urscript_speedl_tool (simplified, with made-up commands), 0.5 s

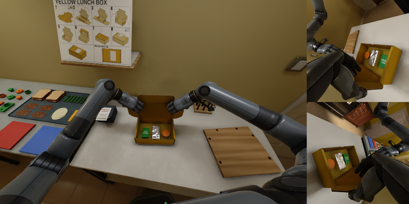R 134 516 424, -16 91 39, -93 -1 -38, 44, tips 16 12 124, 26 72 125, 6 72 124, -15 75 121. L -112 517 435, 19 90 38, -89 0 45, 43, tips 16 -12 124, 26 -73 124, 6 -70 125, -15 -78 121. Base. Camera 1508, 0 72 69, 100 0 0

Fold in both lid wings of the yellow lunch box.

right: speedl(in_tool([0.009, 0.029, -0.009, 0.19, 0.08, 0.41]), a=5)
right: rq_move(165)
right: set_thumb([0.000, 0.000, 0.000])
right: set_index([-0.001, -0.016, 0.000])
right: set_middle([0.000, -0.016, 0.000])
right: set_ring([0.000, 0.000, 0.002])
left: speedl(in_tool([0.008, -0.028, -0.008, -0.19, 0.08, -0.41]), a=5)
left: rq_move(164)
left: set_thumb([0.000, 0.000, 0.000])
left: set_index([-0.002, 0.014, 0.000])
left: set_middle([0.000, 0.015, 0.000])
left: set_ring([0.000, 0.000, 0.000])
set_base([0.000, 0.000, 0.000])
